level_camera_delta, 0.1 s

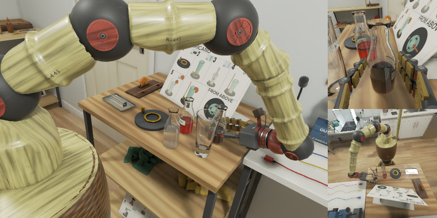R 224 473 700, -62 31 73, 76 1 64, 72. Base. Camera 535, 3 50 86, 100 -6 0

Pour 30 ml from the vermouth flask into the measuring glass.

R500500500500500500460 B500500500
